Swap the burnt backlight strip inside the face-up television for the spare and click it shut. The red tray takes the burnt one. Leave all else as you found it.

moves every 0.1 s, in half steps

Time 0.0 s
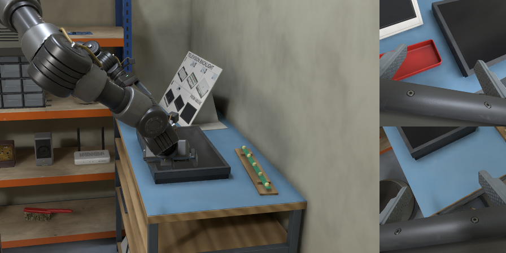C519 R496634567516565574599488489110e438549492 L461635731574564478468504405110e349584763

hold
B504500495
B512500482
B520499471
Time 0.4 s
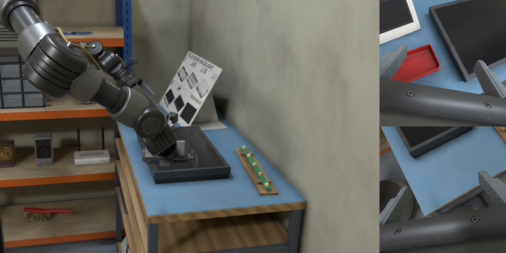C519 R496633563519565573598488485110e437549491 L467634728573564475465504407110e354584763

R507504498 B519500473
B510500487
hold
R487492502
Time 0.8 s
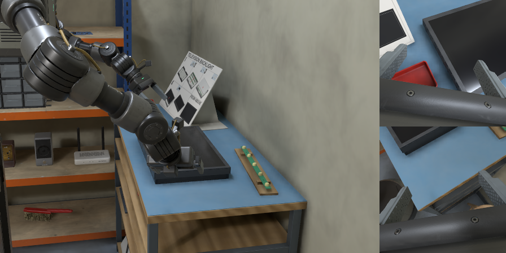C519 R499634558521565573598489482110e435549488 L477635724571564472461504408110e366584764

hold
hold
hold
hold
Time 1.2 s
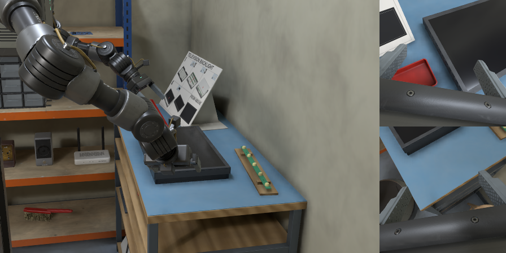C519 R498634558521565573598488482110e435549488 L476635725572564472461504408110e366584764

hold
hold
hold
hold
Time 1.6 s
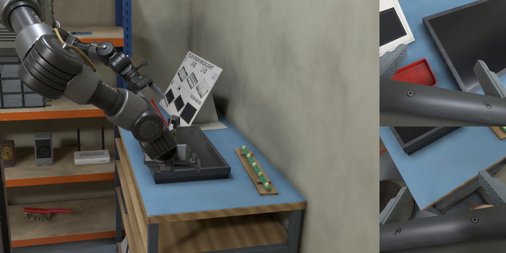C519 R498633558522565573598488482110e435549488 L475635725572564472461504408110e366584764

hold
R505500497501504502500
R505494497501510504500
R506488495500516508500
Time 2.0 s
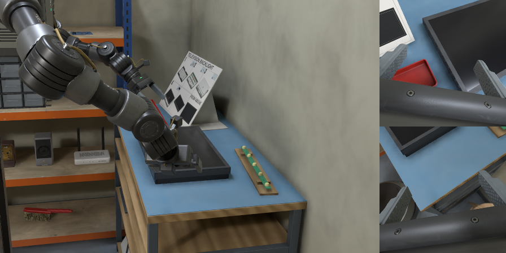C519 R499633558523565572597491477110e435549488 L476635724572564472461504408110e366584764

R508484494503522511500e496484493
R514480490504530514500e495478490
R516476488507536517500e493474488
R517472486511542520500e490474486
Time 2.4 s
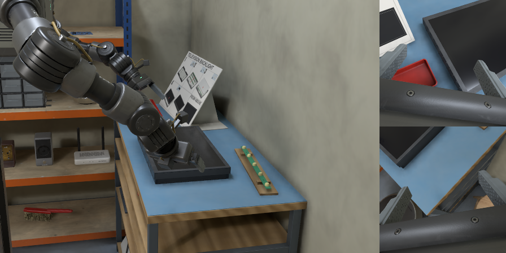C519 R502629556532566568590503456110e434545486 L476635725572564472461504408110e366584764

R517466484514548521500e488474486
R517460484518554524500e484472485
R515456484522558525500e480472483
R516452482528560525500e478468483
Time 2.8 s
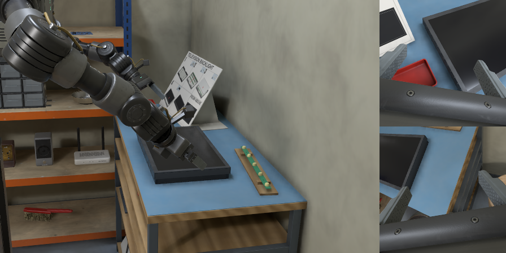C519 R505620552546564561563525427110e430539483 L475635725572564472461504408110e366584764

R512450481532564524500e476466482
R511444478539566524500e474468484
R507444477543566524500e470468482
R505446476545562522500e473472486
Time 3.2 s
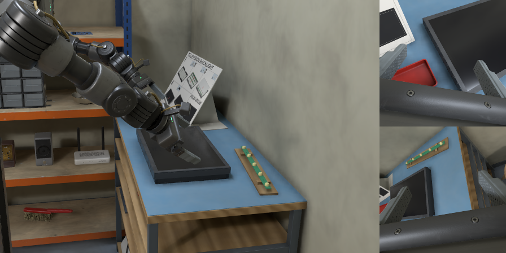C519 R507609548563557553518555418110e425532479 L476635725572564472461504408110e366584764

R503446478548560521500e474476488
R500446479550558520500
R496450478549554517500
R494456477547550517500
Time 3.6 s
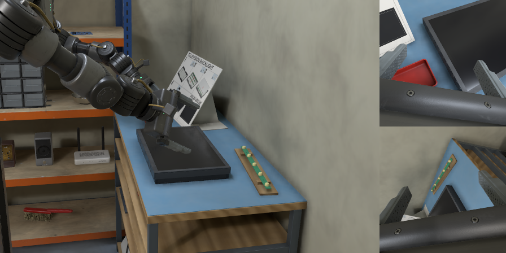C519 R507598543575550543479580443110e419527477 L476635725572564472461504408110e366584764

R494460479544544513500
R495466484539538510500
R494472486533530508500
R495478488527524506500
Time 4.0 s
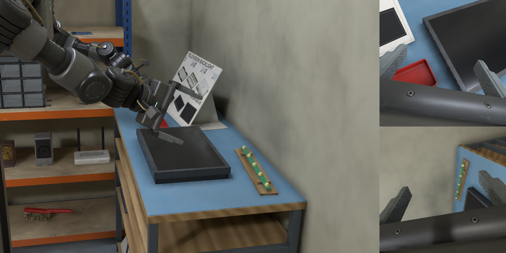C519 R506591539582545536462589475110e414524475 L476635725572564472461504408110e366584764

R496484493520516504500
R497492495512510502500
R499496498
hold
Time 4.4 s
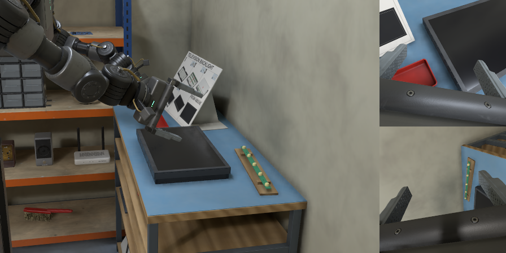C519 R505589538583544534459590484110e413523475 L476635725572564472461504408110e366584764

hold
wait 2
L504498495500502500500
L508494486499506498500
L513490477499510498500e520494504
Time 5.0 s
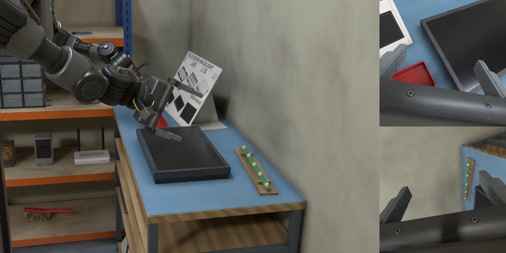C519 R505589538583544534459590484110e413523475 L477634723572563470458504409110e367584764

L516486467499514498500e531490509
L520480460499516498500e539488510
L523476453499520496500e545486510
L524472449499524496500e551480511
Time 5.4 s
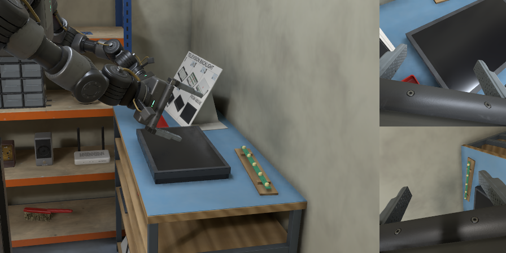C519 R506589538583544534459590484110e413523475 L481630714569561461447505415110e375582766

L520472448499528496500e555478511
L518470447501530496500e559472512
L516470448502532499500e563464513
L512470454502534499500e565458514
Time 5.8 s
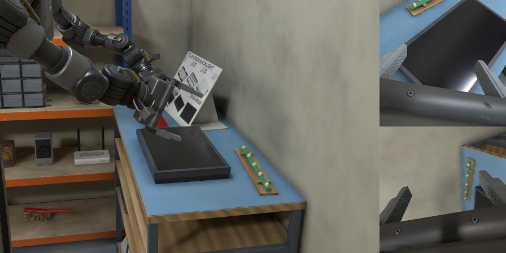C519 R506589538583544534459590484110e413523475 L485624702560560447430507429110e387576769

L506470460504534499500e564452515
L502470467508532500500e562444517
L499472477510532503500e560438514
L495474490509530505500e557434513
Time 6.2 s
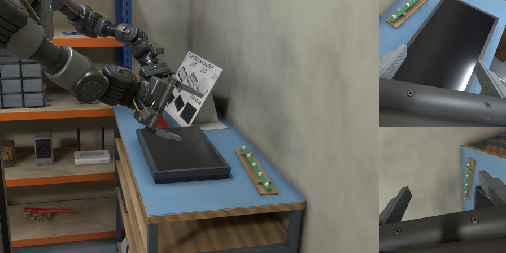C519 R506589538583544534459590484110e413523475 L485618696545564438415510448110e400565772

L493476502511528505500e550432513
L490476512513526506500e546428512
L489476524514524508500e541428510
L488474532516520509500e534424511
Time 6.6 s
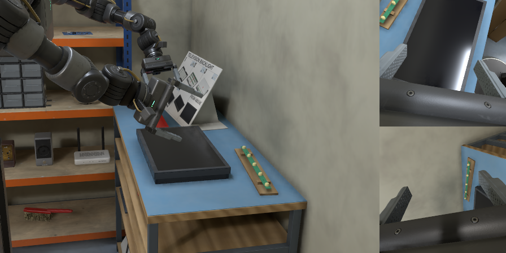C519 R506589538583544534459590484110e413523475 L483613700531572438407509465110e409550775

L488476540515516511500e526424510
L487476544515514511500e520428508
L487474548514510510500e517430507
L485474548514508510500e511436505
